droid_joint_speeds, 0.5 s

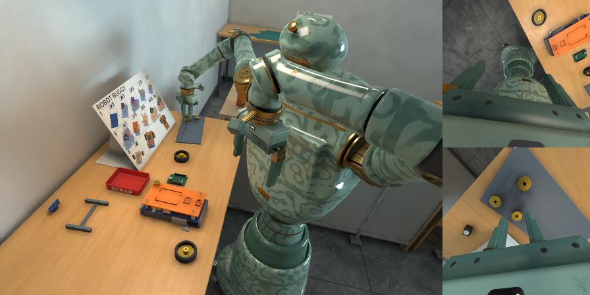R joints 73 126 -107 100 -95 59 -67, 106 -659 46, 0 -1 -100, -33 95 -1, 33. L joints 143 33 -98 121 162 -104 117, 333 102 350, 0 0 -100, 0 -100 0, 110. Torso joints 292. Base. Camera 682 445 728, -49 -66 -57, -84 54 9

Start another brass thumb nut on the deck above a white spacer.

[0.04, -0.07, -0.12, -0.05, 0.01, -0.11, 0.05, 0.70, 0.00, 0.00, 0.00, 0.00, 0.00, 0.00, 0.00, 0.00, 0.000, 0.000, 0.000, 0.000]
